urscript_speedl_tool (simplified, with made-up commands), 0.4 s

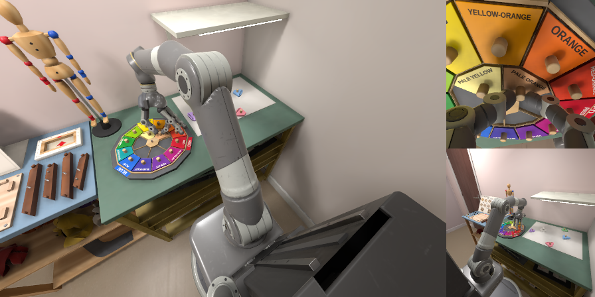R -302 504 499, 1 93 -37, 100 0 3, 11, tips 0 -18 175, 30 114 166, 0 16 177, -30 110 168. Base. Camera 556, 0 79 61, 100 0 0

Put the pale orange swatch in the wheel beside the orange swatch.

speedl(in_tool([0.004, 0.002, 0.011, 0.00, 0.00, 0.00]), a=5)
rq_move(255)
set_thumb([0.000, 0.000, 0.000])
set_index([0.000, 0.000, 0.000])
set_middle([0.000, -0.003, -0.002])
set_ring([0.000, 0.000, 0.000])
set_base([0.000, 0.000, 0.000])
